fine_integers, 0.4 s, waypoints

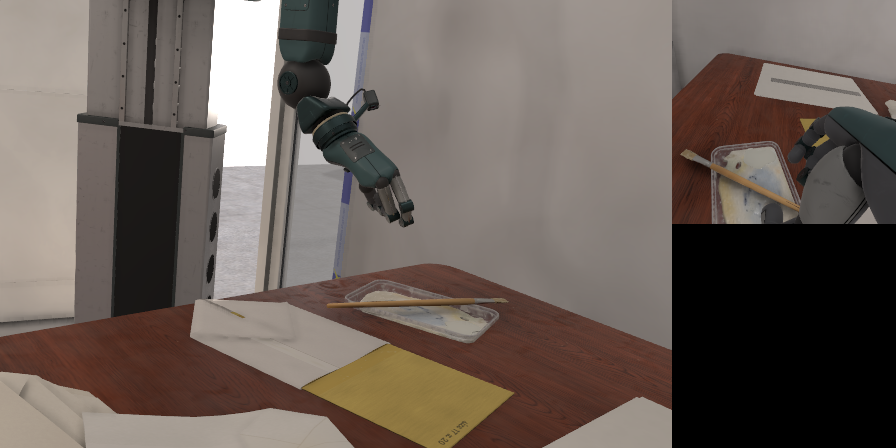R 311 484 859, -21 44 -87, 90 44 0, 29, tips 16 16 107, 16 77 108, 6 43 74. Camera 1231 439 1072, -97 -4 -24, -7 99 11
31111,48416,85949,-14200,-22792,-3728,2939,1584,1606,10687,1592,7749,10769,643,4339,7378

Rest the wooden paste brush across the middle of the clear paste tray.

30815,48061,86143,-14201,-22793,-3725,2958,1503,1631,10702,1650,7759,10757,645,4348,7357
